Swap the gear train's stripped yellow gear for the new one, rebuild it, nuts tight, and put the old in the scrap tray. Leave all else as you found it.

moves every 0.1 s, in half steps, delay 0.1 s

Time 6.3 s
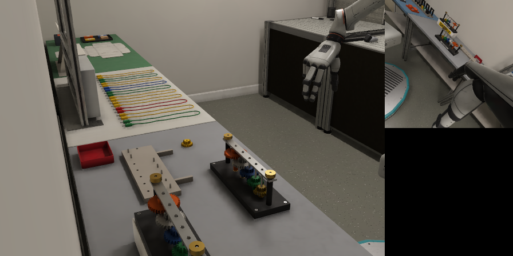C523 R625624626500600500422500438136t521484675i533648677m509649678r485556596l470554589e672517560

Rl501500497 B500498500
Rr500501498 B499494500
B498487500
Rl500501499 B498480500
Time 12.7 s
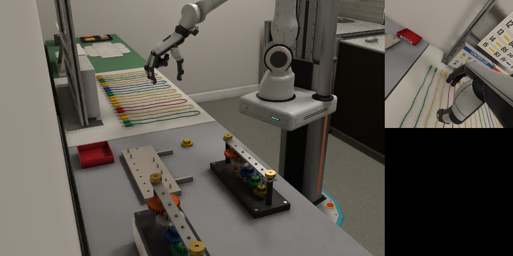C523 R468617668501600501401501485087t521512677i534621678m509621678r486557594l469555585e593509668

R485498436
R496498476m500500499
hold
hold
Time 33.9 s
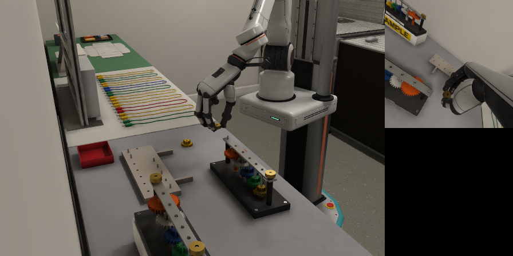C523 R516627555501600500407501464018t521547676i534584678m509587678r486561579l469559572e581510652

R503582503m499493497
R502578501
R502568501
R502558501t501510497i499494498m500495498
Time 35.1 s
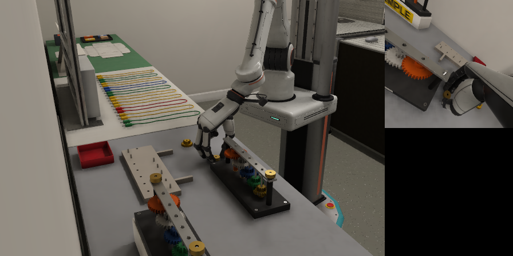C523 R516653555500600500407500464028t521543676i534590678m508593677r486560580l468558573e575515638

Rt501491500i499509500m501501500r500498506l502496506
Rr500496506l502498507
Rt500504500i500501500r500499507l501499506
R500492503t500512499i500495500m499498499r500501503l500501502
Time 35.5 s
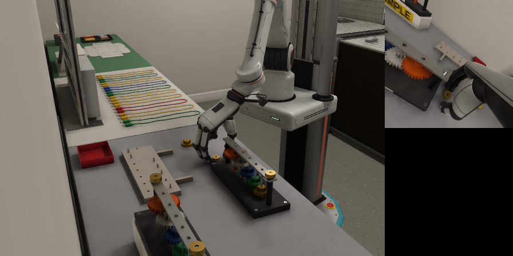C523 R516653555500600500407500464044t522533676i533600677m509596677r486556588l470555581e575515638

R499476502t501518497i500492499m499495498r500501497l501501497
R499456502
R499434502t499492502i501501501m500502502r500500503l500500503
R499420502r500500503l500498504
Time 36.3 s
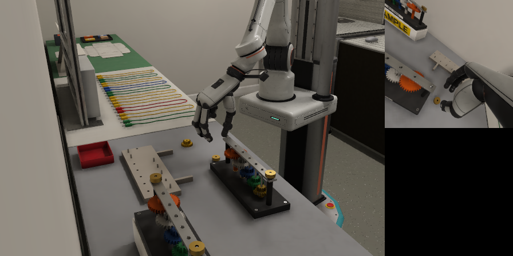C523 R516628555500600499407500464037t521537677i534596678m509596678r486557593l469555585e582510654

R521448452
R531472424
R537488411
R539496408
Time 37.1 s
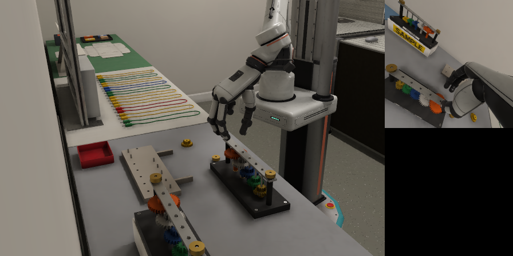C523 R530618522500600501406501465038t521537677i534596678m509596678r486557594l469555585e580517631

R539496408497500500500
R538496410
R539496408
R538496410
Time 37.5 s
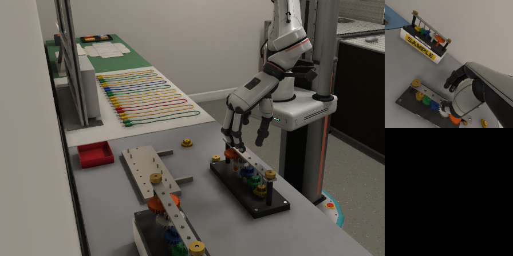C523 R538618503500600501406500465038t521537677i534596678m509596678r486557594l469555585e581524618

R537496414
R531500430497500500500
R520508454
R509510476
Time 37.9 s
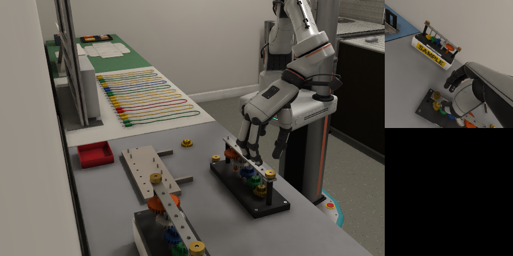C523 R546619483500600501406500465038t521537677i534596678m509596678r486557594l469555585e584539601

hold
hold
hold
R500498503
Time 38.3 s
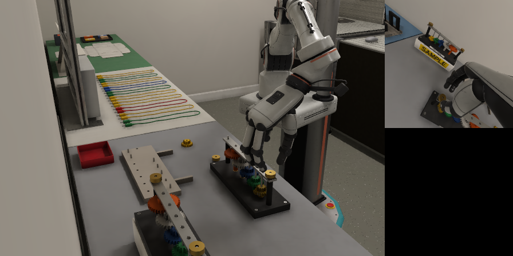C523 R547620481500600500406500465038t521537677i534596678m509596678r486557594l469555585e584540601

R500502503
R505512504499500504500
R506522505498500506500t500501500i500499500
R506524505498500506500
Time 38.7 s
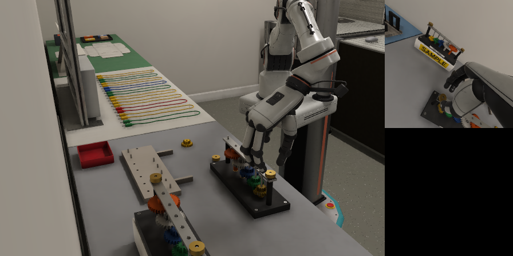C523 R547621481499600500406499465038t521537677i534596678m509596678r486557594l469555585e584540601

R502518504t500506500i500495500m500494500
R502516504499500502500i500495500
R500512503t500505500i500494500m500494500
Rt500505500i500494500m500494500
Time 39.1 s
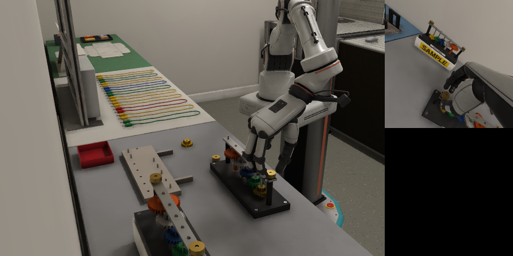C523 R548626482496600499406496465028t521542677i534592678m508591678r486557594l469555585e585540600

Rt500505500i500494500m500494500
R500498503t500500499i500494500m500494500
Rt500505498i499497499m500497498l501500499
Rt502517495i498493497m500493496r500500497l501500497
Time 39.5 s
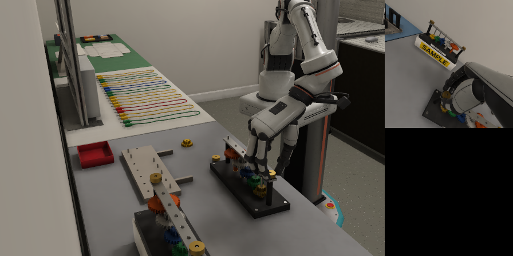C523 R547627481496600499406496465021t521543677i534585679m509585679r486557594l469555585e585540600

Rt503528491i498489495m500488494r500500496l501500496
R502498504500494500500t503532489i498486495m499486493r500500496l501501496
R500496503500478500500t503530490r500500496l501501496
R500496503498462499500r500500496l501501496
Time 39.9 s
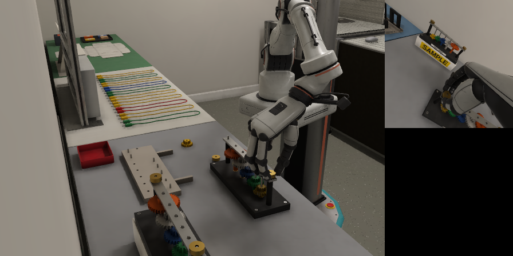C523 R548627482496600499407496463017t521546676i534585678m509585678r486557590l470556581e585540601

R499498504498448499500m500486494r500500496l500501497
R499496504498444499500r499501496l500501497
R499496502498454499500t500528490r499501496l500501497
R499496502497468500500
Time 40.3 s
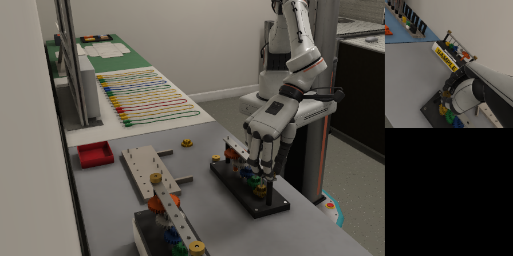C523 R548627482497600498429496430016t524548676i535585678m508584677r486557584l470558576e581532609

Rt499528490r500501497l500501497
hold
R500496500498500499500r500502498l500501498
hold
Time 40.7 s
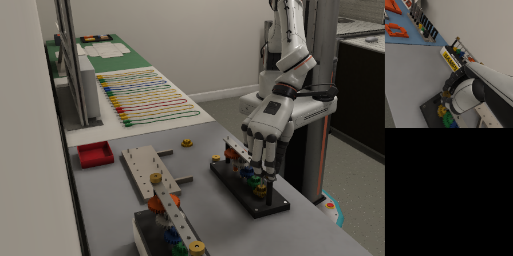C523 R548627482497600497436496423016t524548676i535584678m508584677r486558581l469559573e580531610

hold
R502498501500480500500t498528490r499502499
R502498501500462500500
R502498501498458499500
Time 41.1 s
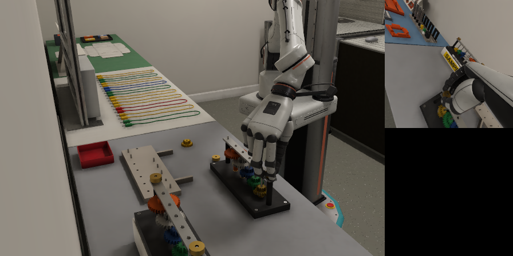C523 R548627482497600497441496420016t523547676i535584678m508584677r486560580l469559572e580530611

R499498502498462499500t499521493i497490497m500490496
R499496502498474499500t500507498i499497499m500496499
R500496500498488499500t500499500i500501500m500501500r500499500
R502498501498496499500i500501500
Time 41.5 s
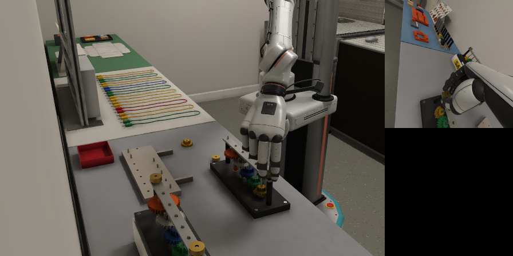C523 R548627482498600497466496406018t523546677i534585678m508585678r485561579l469559572e576529613

Rt500500499i500502500m500502500
R500498503503512497500t500499500i500503500m500502500r500501500
R500496500507526495500t500496500i500506500m500506500r500500502l500499502
R500496500507540498500t499490500i500510500m501511499
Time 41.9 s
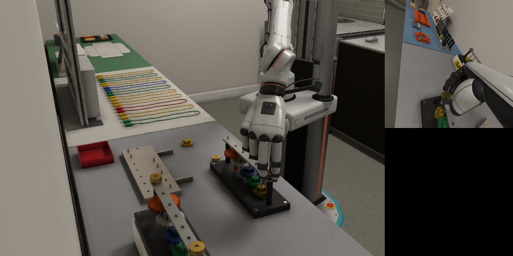C523 R548627482500600498461498408023t523543677i534588678m508588678r486560580l469559572e577530611

R500496503503552500500t499492500m501509500r500498508l501497507
R500496503502564501500t499496500m501504500r500498506l501499504
R499496502500576503500i499501500l501498507
R500496500500572503500r500500503l501499506
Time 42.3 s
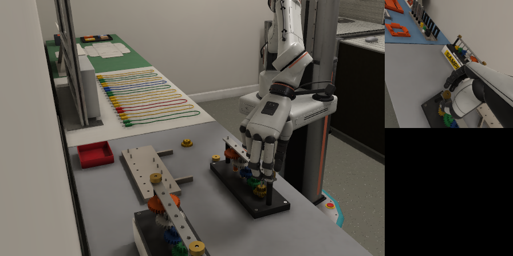C523 R548627482502600500426501432041t522535677i534597678m509597678r486558587l469557578e581534606

R500498500502562504500r500500503
R499498502503538503500r500500503
R500498503502514501500r500500503
Rr500500503l500500501
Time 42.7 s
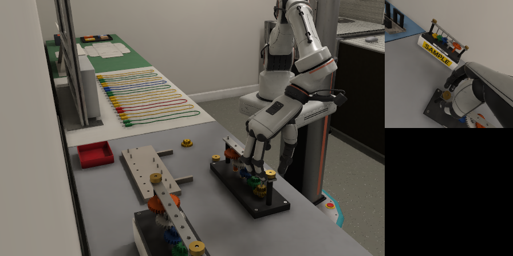C523 R548627481501600499406501465040t522535677i533597678m509597678r486558591l470556584e584541600

Rr500499502
R500498503502500501500
R493496499l501500500
R481494498
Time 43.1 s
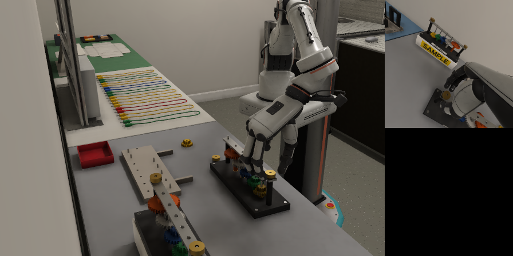C523 R548627481501600500406500465040t522535677i533597678m509597678r486557593l469555585e584541600

R473494504
R472496516
R469498516
R464498509t499506499
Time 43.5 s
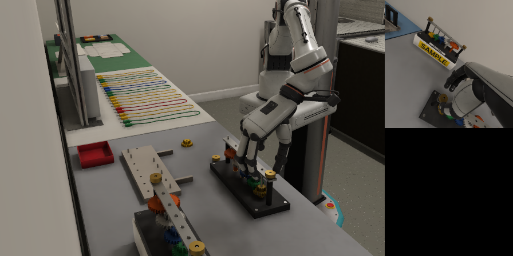C523 R542626482500600500406501465046t522530677i533597678m509597678r486557593l470556585e581541600

R465498492t500509499
R473498476t502510499
R489498466t506510499
R506496464t508506499
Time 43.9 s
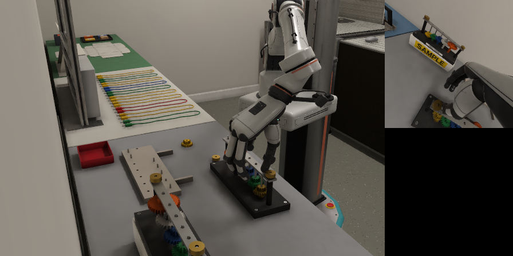C523 R536627480501600501406501465039t515537676i533597678m509597678r486557593l470556585e579546597

R525496469t511503500
R538498482t507498501
R536498504t503495501
R533498519t501491502
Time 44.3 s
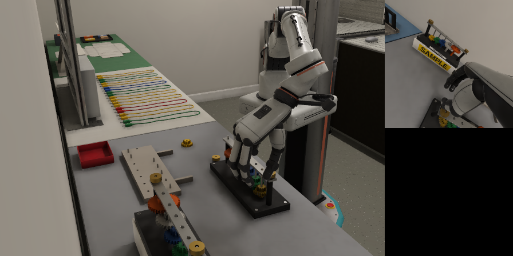C523 R541627474500600501406501465033t525543675i533597678m509597678r486557593l470556585e581549594

R517496530t498493501
R505498535t495493501
R492500535t492494501
R483500533t490498500
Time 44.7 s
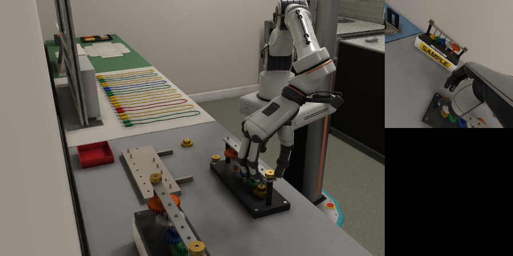C523 R544626479500600500406500465040t529535677i533597678m509597678r486557593l470555585e583544598

R472500521t491502499
R464498509t494505499
R465498492t499507499
R475498477t502507500
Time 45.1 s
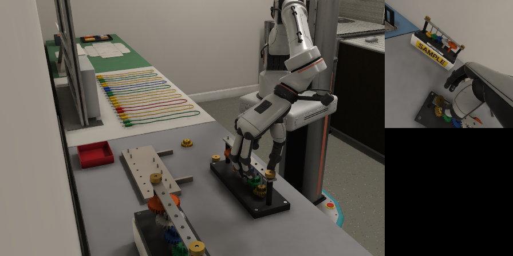C523 R538626483500600500406500465045t516531677i533597678m509597678r486557593l470555585e580542600

R493498468t504506500
R508496465t506504500
R524496471t510502500
R538496482t512496501
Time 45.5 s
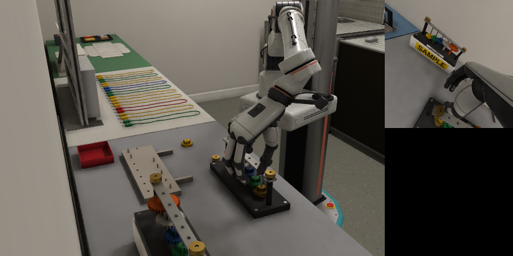C523 R536626476500600501406501465033t515543675i533597678m509597678r486557593l470555585e579549594

R540498502t508493502
R536502519t505490502
R522502531t500489502
R505500535t496491502
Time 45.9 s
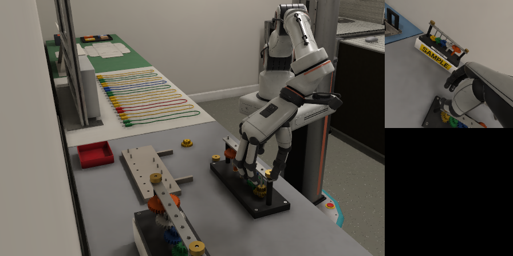C523 R544626476500600500406500465037t528539676i533597678m509597678r486557593l470555585e582546596

R492498535t495495501
R483498533t494499500
R474496522t493503499
R467496509t494506499
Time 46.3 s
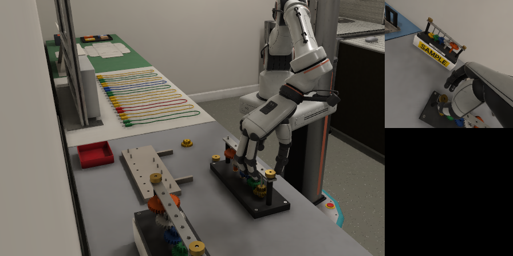C523 R542626483500600500406500465048t524528678i533597678m509597678r486557593l470555585e582540601

R466498491t497508499
R473498476t500509499
R488496467t504509499
R506496464t508508499
